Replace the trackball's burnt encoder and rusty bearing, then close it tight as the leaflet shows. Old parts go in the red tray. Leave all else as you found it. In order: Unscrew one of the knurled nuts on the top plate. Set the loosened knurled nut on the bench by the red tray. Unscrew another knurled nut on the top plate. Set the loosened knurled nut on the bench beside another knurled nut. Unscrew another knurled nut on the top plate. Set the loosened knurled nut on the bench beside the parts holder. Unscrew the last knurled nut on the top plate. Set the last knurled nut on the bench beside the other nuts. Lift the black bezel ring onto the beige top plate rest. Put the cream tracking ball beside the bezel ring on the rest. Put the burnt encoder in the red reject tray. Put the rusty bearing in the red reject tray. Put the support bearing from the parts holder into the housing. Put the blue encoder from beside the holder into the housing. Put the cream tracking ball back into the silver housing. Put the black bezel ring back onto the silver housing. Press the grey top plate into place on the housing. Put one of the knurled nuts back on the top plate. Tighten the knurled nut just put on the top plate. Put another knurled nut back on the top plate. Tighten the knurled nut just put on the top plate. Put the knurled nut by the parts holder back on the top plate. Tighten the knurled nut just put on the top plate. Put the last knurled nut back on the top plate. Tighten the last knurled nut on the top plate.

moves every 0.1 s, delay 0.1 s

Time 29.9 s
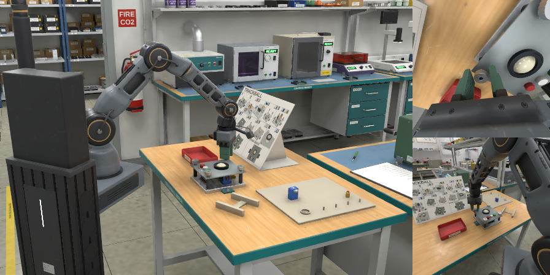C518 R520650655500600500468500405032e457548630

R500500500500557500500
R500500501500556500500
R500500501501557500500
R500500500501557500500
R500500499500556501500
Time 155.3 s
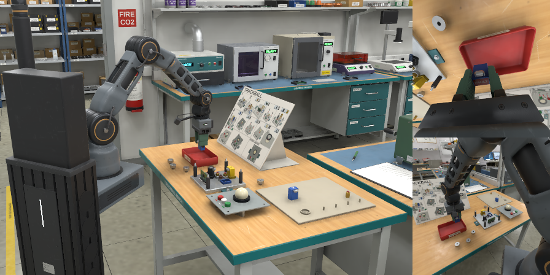C518 R495648686500600500463501593029e444545644

hold
R500500500500500500500
hold
R500501500
R500509499
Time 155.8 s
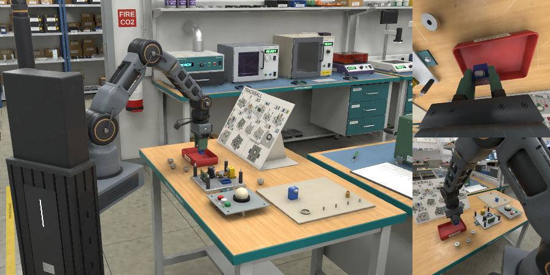C518 R494652688500600500460500592029e446546645

R500518499
R501523500
R500521500500500500513
R500512500
hold
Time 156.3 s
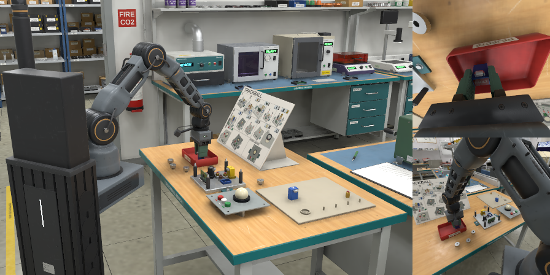C518 R494661687500600500460500592029e449550648

hold
hold
hold
hold
hold
R500487500
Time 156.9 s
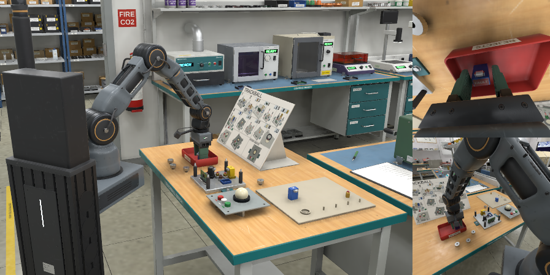C518 R494662687500600500460500592042e449551648

R501474498500499500500
R504469485500493500500
R509472471500485500481
R515481457499477500500
R518491447499472500500
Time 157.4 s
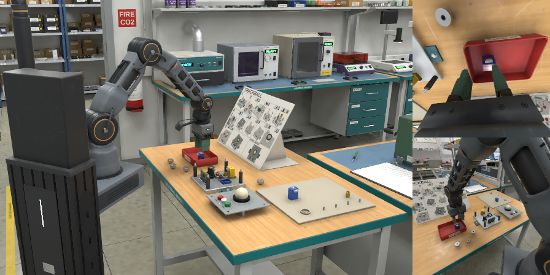C518 R496650681500600500450500587042e446544641

R519497442499471500500
R518497442499470500500
R518496443499470500500
R519497443499470500500
R518501444500471500500
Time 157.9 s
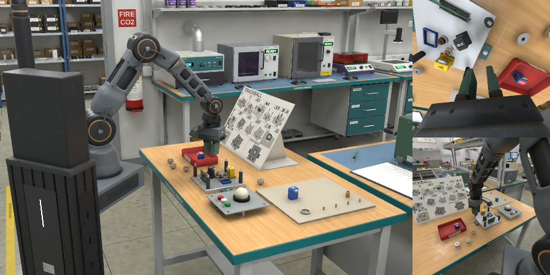C518 R506646651500600500412500548023e447540627

R516506450500474500500
R511515466499483500500
R506521484499492499500
R503515495499497499500
hold
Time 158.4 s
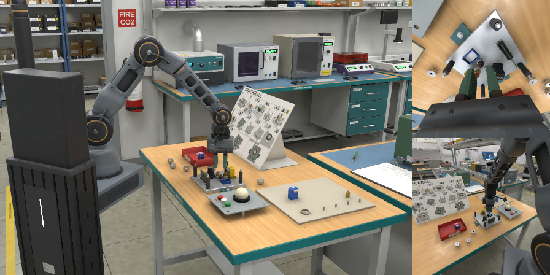C518 R513651630500600500401500512023e453542619

hold
hold
R500509500
R500518500
R500522500
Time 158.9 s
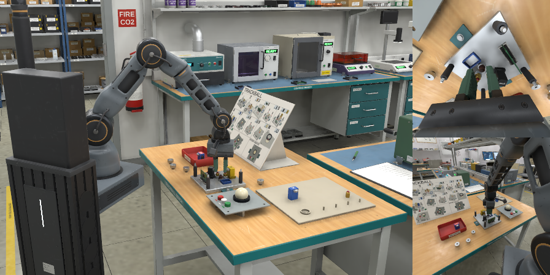C518 R514655630500600500401500511023e455544619

R500519500
R500511500
hold
R500500500
R500500500500500500477
R500500500
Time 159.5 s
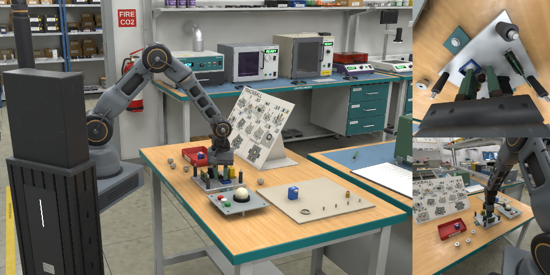C518 R514662630500600500401500511023e459547620

hold
hold
hold
hold
hold
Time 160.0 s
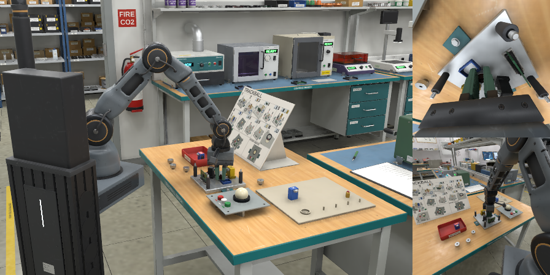C518 R514662630500600500401500511013e459547620

hold
R500486500
R499472502
R496462510500499500500
R492463521500498501500
R487473538500497501500
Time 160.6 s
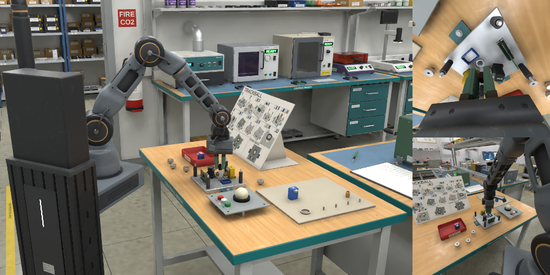C518 R513649633501600500401501510013e453542620

R482487552500496500500
R479497559500496500500
R478501560501496500500
R479503560501496501500
R479503561501495501500
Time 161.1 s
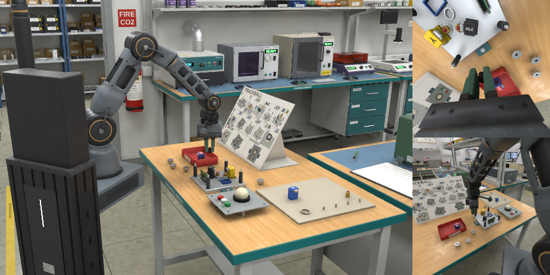C518 R502644661501600500400501504013e445539630

R479503560501495500500
R479504559500496500500
R480508556500496500500
R483513550501496500500
R489520533
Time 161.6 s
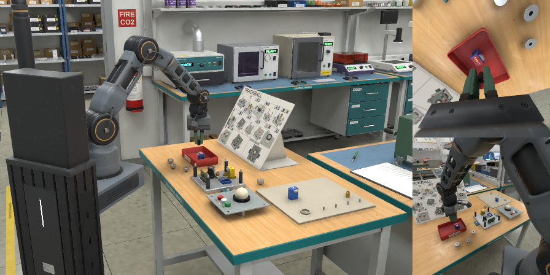C518 R491647692500600499400500495013e443544644

R495525516
R499518505
R500506502
hold
R500500500
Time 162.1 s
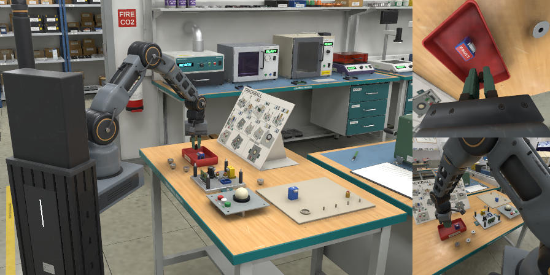C518 R489655698500600500400500494013e445549651

R500502500
R501509500
R502518500
R502523499
R501521500500500500514
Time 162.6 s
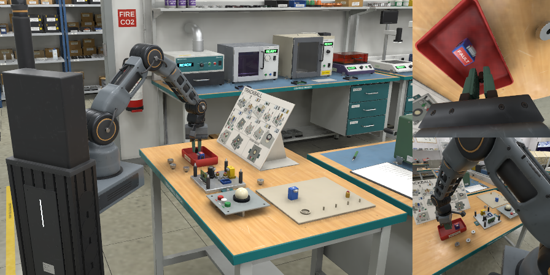C518 R489660698500600500400500494013e446552653

R500512500
R500504500
hold
hold
hold
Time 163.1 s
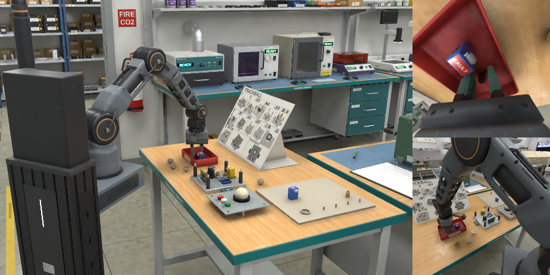C518 R490664698500600500400500494027e448555655

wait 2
R500485500
R500470500
R499461500
R499459500
R500462500
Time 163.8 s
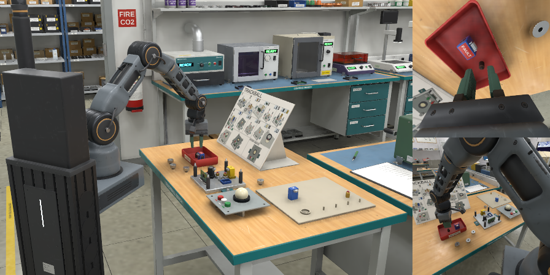C518 R489652698500600500400500494027e445549651

R500468500
R500482500
hold
hold
hold
hold
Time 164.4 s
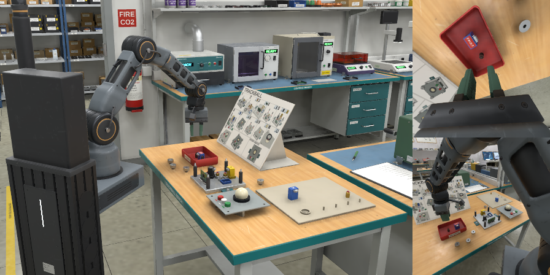C518 R489641698500600500400500494027e440544647

R500496500e500496500
R500488500e500488500
R500480500e500481500
R501475500e499478499
R500474500e499478498
R500478500e500479499
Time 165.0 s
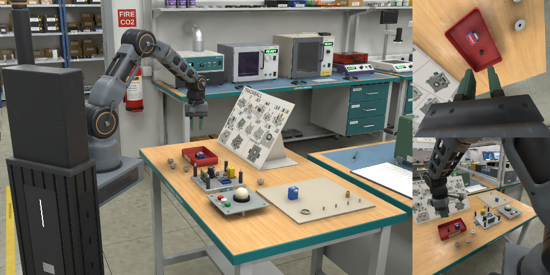C518 R489633698500600500400500494027e440537646

R500481500e500480500
R500481500e501480500
R500480500e500480500
R500481500e501480501
R500487500e502482502
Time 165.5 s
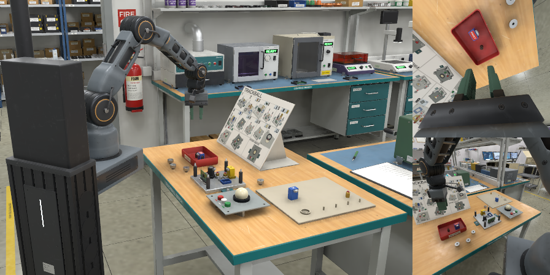C518 R489621698500600500400500494027e440526646

R500495500
hold
hold
hold
hold
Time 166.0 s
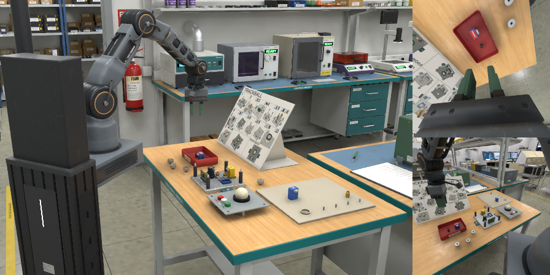C518 R489618698500600500400500494027e441521647

hold
B499500495
B498500486
B496500475
R501500499 B494500466
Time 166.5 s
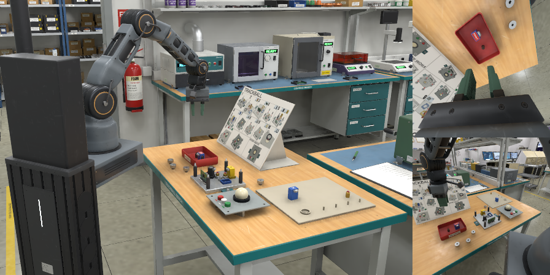C518 R492618696500600500400500497027e441521646

B493500457
B492500450
B491501443
R500499499 B489501437
B488501431
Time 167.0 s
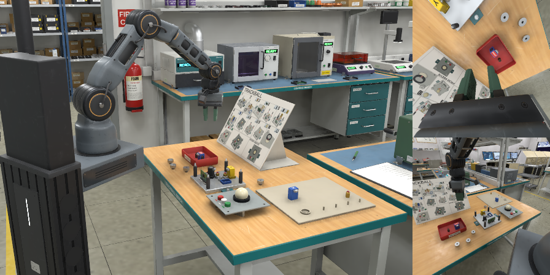C518 R506618673500600500401500515027e447521635

R500500499 B488501426
B487501423
B487501421
B486501418
B486501418
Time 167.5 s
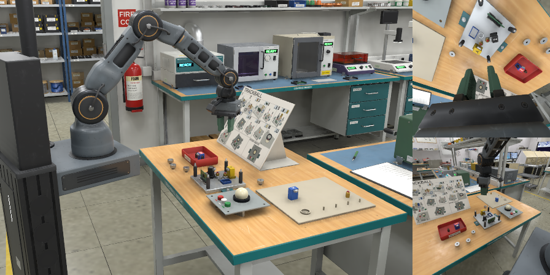C518 R519618634500600500409500542027e451521615

B486501418
B487501420
B487501424
B488501428
B489501433
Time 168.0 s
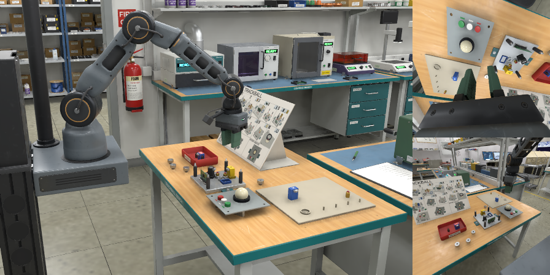C518 R521618592500600500426500567027e450521593

B490501439
B491501447
B492501454
R500500501 B494501462
B495501471
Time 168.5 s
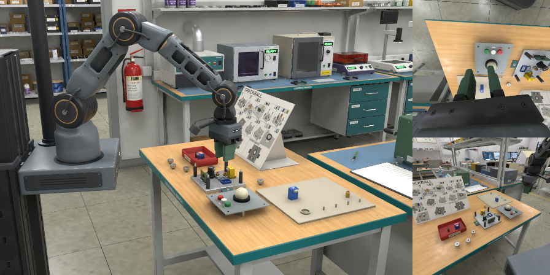C518 R514618562500600500441500581027e445521577

R501500501 B497501480
B498500490
R501500501 B502500498
B511500505
B522501511
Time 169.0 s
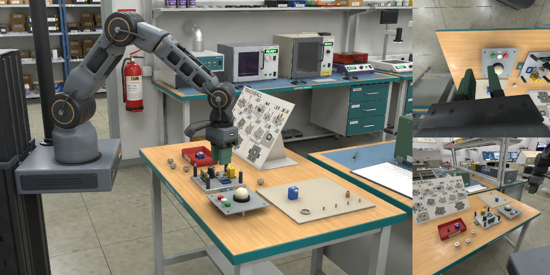C518 R513618556500600500445500584027e443521573

B533501515
B544501518
B553501522
R501501501 B559502527
R500500501500499500500 B563502530
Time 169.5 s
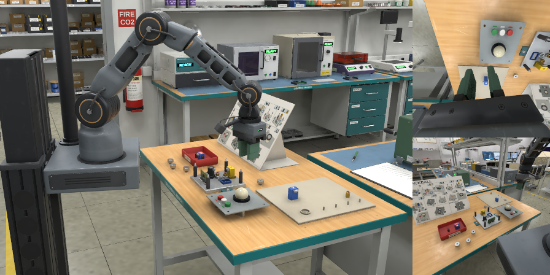C518 R537618569500600500439500579027e463521580

B566502531
B565502530
R500500500 B563502530
B559502528
B553501525
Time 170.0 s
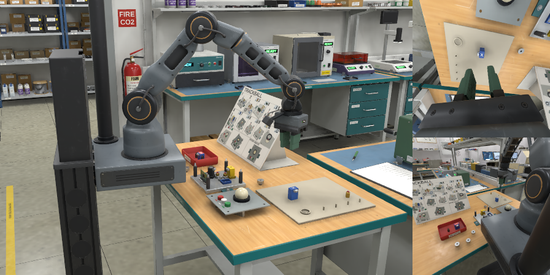C518 R572618593500600500430500571027e498521594

B544501521
B534501516
B524501511
B513500504
hold
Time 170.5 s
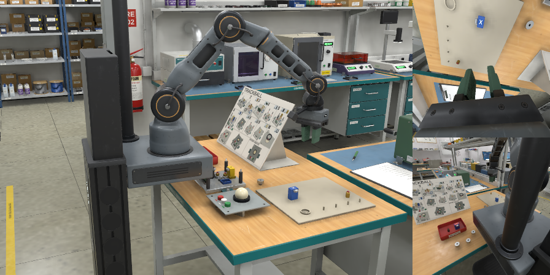C518 R590618608500600500425500566027e518521606

hold
hold
hold
R510510495500495500500 B500500500
R520522490500490500500
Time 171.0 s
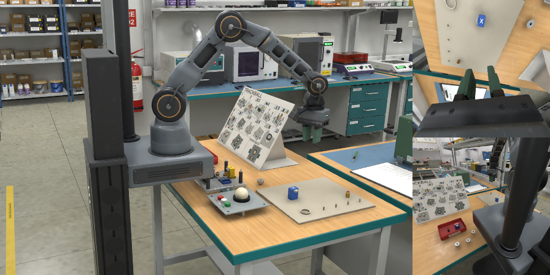C518 R591618607500600500425500566027e519521606

R531533485500485500500
R537539482500481500500
R540542481500480500500
R541543481500480499500
R539542481500480499500
